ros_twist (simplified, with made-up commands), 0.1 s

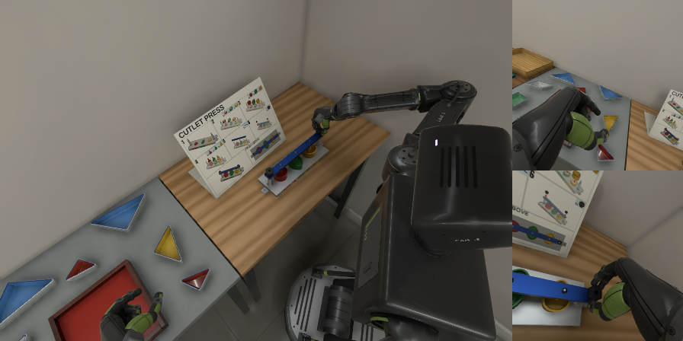R 288 -510 117, 3 0 -100, 68 -74 1, 24, tips 13 25 124, 24 64 125, 5 64 125, -10 43 56, -22 42 51. L 522 253 323, 14 -75 -64, -98 -18 -1, 18, tips 15 -24 124, 15 -70 126, 7 -44 74, -10 -40 66, -21 -39 59. Base. Camera 245 258 886, 24 -53 -81, -94 -32 -6

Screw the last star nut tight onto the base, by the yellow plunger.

right_twist: {linear: {x: 0.047, y: -0.013, z: 0.002}, angular: {x: 0.06, y: 0.06, z: 0.15}}
right_gripper: {position: 0.010}
right_thumb: {thumb_x: -0.020, thumb_y: -0.050, thumb_z: 0.010}
right_index: {index_x: 0.006, index_y: 0.019, index_z: 0.000}
right_middle: {middle_x: -0.007, middle_y: 0.035, middle_z: 0.016}
right_ring: {ring_x: 0.000, ring_y: 0.000, ring_z: 0.000}
right_little: {little_x: 0.000, little_y: 0.000, little_z: 0.000}
left_twist: {linear: {x: -0.003, y: 0.003, z: 0.001}, angular: {x: 0.00, y: 0.00, z: 0.00}}
left_gripper: {position: 0.017}
left_thumb: {thumb_x: 0.000, thumb_y: 0.000, thumb_z: 0.000}
left_index: {index_x: 0.000, index_y: 0.000, index_z: 0.000}
left_middle: {middle_x: 0.000, middle_y: 0.000, middle_z: 0.000}
left_ring: {ring_x: 0.000, ring_y: 0.000, ring_z: 0.000}
left_little: {little_x: 0.000, little_y: 0.000, little_z: 0.000}
cmd_vel: {linear: {x: 0.000, y: 0.000}, angular: {z: 0.00}}
